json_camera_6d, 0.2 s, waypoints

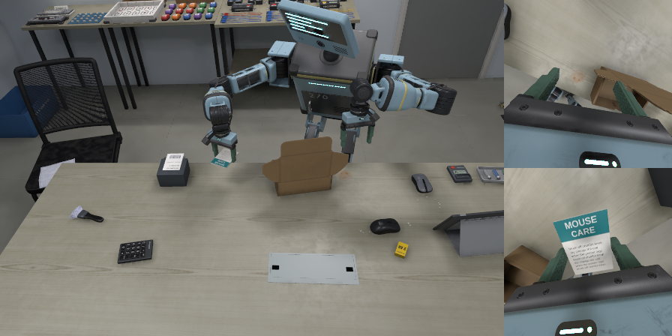R -112 -48 1605, 6 74 67, -88 -28 39, 75. L 398 -100 1475, 5 85 52, -98 15 -15, 95. Base. Camera 1169, -6 -75 -66
{"right": {"position": [-0.112, -0.048, 1.605], "rotation": [-0.477, 0.607, -0.635, -0.877, -0.281, 0.390], "gripper": 0.075}, "left": {"position": [0.398, -0.100, 1.475], "rotation": [0.205, 0.504, -0.839, -0.977, 0.153, -0.147], "gripper": 0.095}, "base": [0.000, 0.000, 0.000]}

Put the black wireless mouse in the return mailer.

{"right": {"position": [-0.112, -0.048, 1.605], "rotation": [-0.484, 0.605, -0.633, -0.873, -0.283, 0.397], "gripper": 0.065}, "left": {"position": [0.411, -0.083, 1.438], "rotation": [0.444, 0.457, -0.771, -0.893, 0.298, -0.337], "gripper": 0.095}, "base": [0.000, 0.000, 0.000]}
